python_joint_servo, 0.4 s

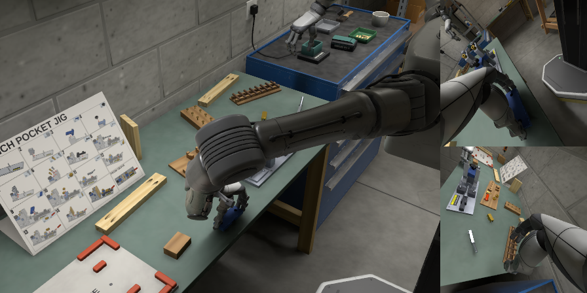R joints 58 88 -65 97 120 -49 -44, 609 -456 1057, 0 0 -100, 57 82 0, 51, tips 13 17 134, 25 85 136, 7 85 135, -11 44 71. L joints 71 78 -122 104 -26 28 62, 442 312 887, 2 1 -100, 8 100 1, 87, tips 9 8 134, 26 -95 135, 7 -95 135, -11 -44 64. Torso joints 817. Base. Camera -51 1103 1806, 45 -67 -59, -83 -55 0
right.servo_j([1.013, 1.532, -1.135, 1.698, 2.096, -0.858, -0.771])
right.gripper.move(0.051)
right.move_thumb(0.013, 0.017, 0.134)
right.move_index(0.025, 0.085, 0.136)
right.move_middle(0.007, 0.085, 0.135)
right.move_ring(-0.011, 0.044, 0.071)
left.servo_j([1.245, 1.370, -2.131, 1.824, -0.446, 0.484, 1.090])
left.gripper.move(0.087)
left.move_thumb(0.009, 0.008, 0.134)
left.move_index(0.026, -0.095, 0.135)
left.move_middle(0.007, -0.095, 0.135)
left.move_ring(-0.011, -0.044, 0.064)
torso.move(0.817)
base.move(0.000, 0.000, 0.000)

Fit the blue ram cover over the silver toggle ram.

right.move_thumb(0.013, 0.016, 0.134)
left.servo_j([1.263, 1.379, -2.138, 1.833, -0.453, 0.492, 1.104])
left.gripper.move(0.072)
left.move_thumb(0.009, -0.014, 0.136)
left.move_index(0.025, -0.083, 0.135)
left.move_middle(0.007, -0.084, 0.134)
left.move_ring(-0.011, -0.045, 0.061)
